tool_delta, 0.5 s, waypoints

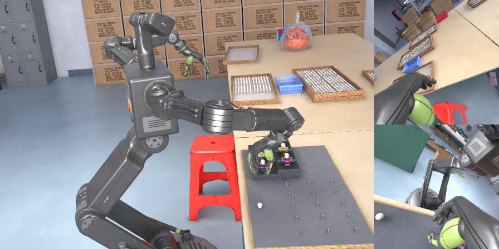R 196 729 1415, 0 100 0, -92 0 39, 22, tips 15 28 124, 21 66 126, 4 65 125, -12 66 122, -28 68 109. L 0 561 2230, 0 100 0, -98 0 -21, 96, tips 15 12 123, 21 -106 124, 4 -106 125, -13 -107 122, -28 -104 102. Base. Camera 815, -3 35 94, 100 9 0

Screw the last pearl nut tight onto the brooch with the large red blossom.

R609478533500500447499t500500500i500500500m500500500r500500500l500500500 L500500500500500500500 B500500500
